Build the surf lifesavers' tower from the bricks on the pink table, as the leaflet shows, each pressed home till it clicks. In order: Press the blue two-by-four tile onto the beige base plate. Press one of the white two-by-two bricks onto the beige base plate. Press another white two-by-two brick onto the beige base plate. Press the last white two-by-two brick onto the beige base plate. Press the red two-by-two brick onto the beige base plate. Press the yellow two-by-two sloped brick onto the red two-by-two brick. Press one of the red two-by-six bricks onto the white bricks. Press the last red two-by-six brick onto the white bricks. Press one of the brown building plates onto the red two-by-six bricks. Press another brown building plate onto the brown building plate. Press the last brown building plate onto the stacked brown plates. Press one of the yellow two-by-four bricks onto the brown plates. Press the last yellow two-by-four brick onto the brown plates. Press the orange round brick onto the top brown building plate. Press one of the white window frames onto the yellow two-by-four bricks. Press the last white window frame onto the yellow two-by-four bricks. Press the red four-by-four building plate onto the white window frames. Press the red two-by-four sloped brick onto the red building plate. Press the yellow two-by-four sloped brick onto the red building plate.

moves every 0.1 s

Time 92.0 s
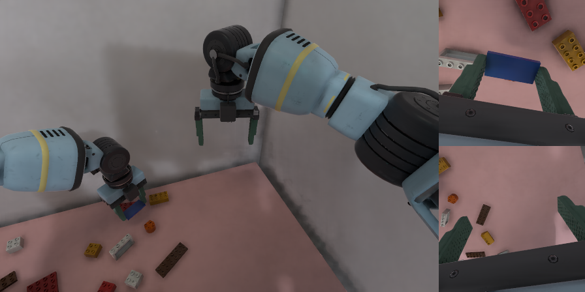C540 R503583353500600500600500504110e560543304 L436642343500600499559501581063e395550288

B498524518
B498529521
B497532524
B497534526
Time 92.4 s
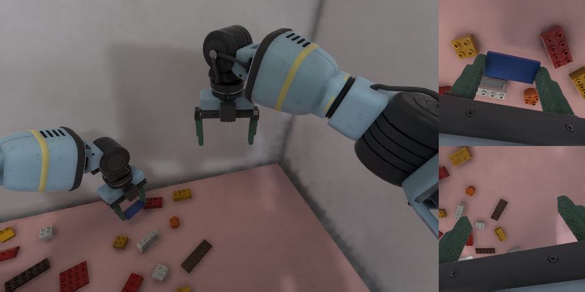C540 R503583353500600500600500504110e561543303 L436642343500600499559500581063e396550288

B497535527
B497535526
B497534525
B497531524
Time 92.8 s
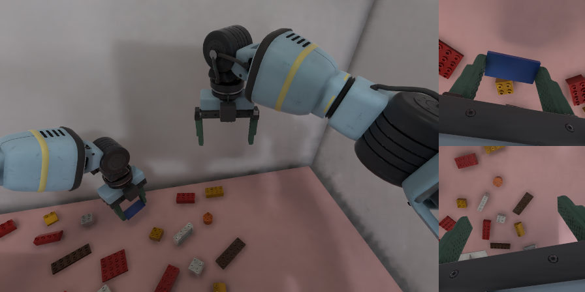C540 R503583353500600500600500504110e561543304 L436642343500600499559500580063e396550288

B497527521
B498522517
B499516512
B499510508
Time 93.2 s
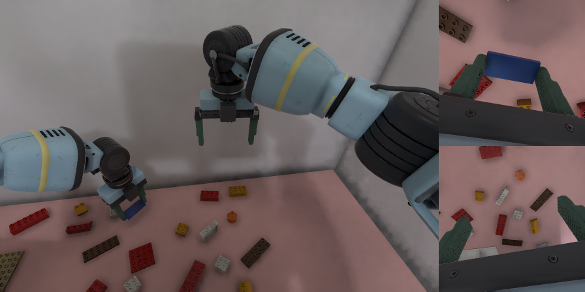C540 R503583353500600500600500504110e561543304 L436642343501600499559500580063e396550289

hold
hold
hold
hold
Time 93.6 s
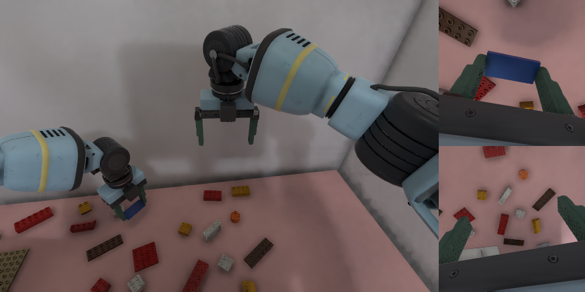C540 R503583353500600500600500504110e561543304 L436642343500600499559500580063e396550289

hold
hold
hold
hold
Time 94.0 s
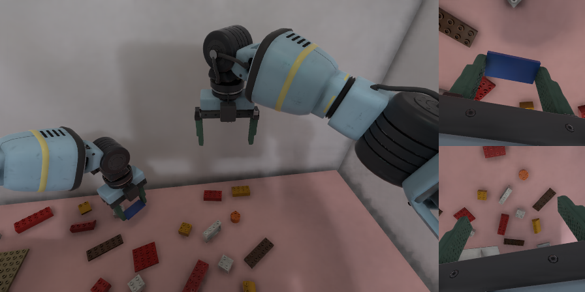C540 R503583353500600500600500504110e561543304 L436642343500600499559500580063e396550289

L493501497500498500500
L483503493500495500500
L468505488500491500500
L456506484500487500500
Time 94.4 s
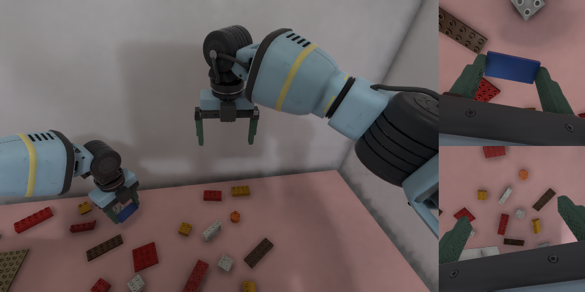C540 R503583353500600500600500504110e561543304 L429643340500600499553500585063e391550285

L447507480500485500500e466498474
L443509478500484500500e464504468
L440509477500482500500
L439509476500482500500
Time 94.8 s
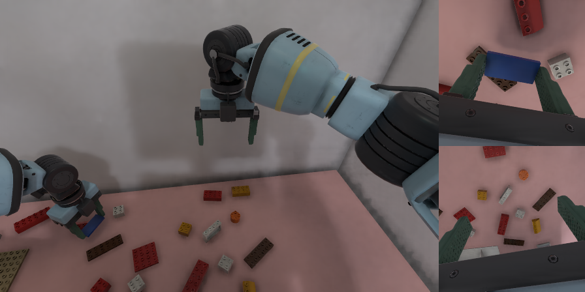C540 R503583353500600500600500504110e561543304 L408646333500600500535500594063e375551272

L440509476500483500500
L439509477500482501500
L439508477500482501500e481502471
L442508478500483500500e485501474
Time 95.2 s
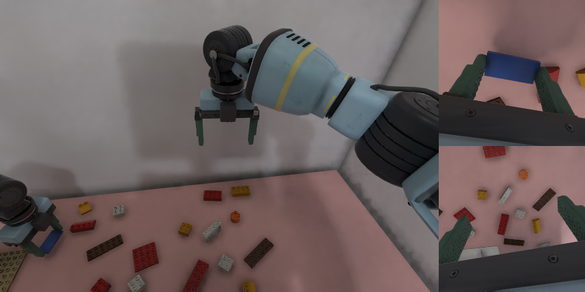C540 R503583353500600500600500504110e561543304 L379650321500600500505500600063e365553258

L447509480500485500500e489502479
L456509483500487500500
L470509488500491501500
L482506494500495501500
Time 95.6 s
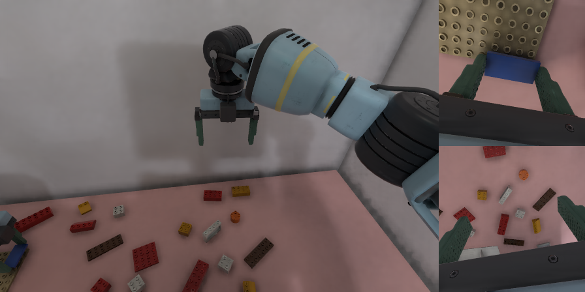C540 R503583353500600500600500504110e561543304 L360654314500600500486500599063e362554251

L493502498
L498501499
hold
hold
L502502501
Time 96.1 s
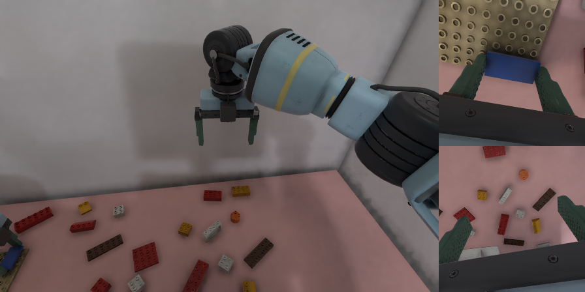C540 R503583353500600500600500504110e561543304 L358655314500600500485500599063e362555251

L504504501
L503507501
L501509500
L500506501
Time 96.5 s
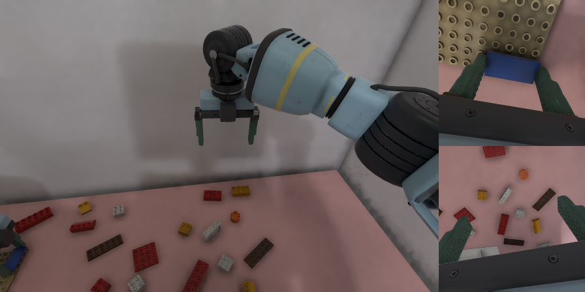C540 R503583353500600500600500504110e561543304 L359657314500600500485500599063e362556252

L500501502
L499501501
L498501498
L500501497
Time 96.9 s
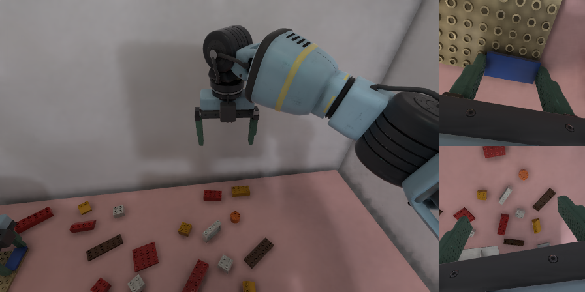C540 R503583353500600500600500504110e561543304 L359657314500600500485500599063e362556252

L503501499
L502501502
L500502503e501506501
L498504503
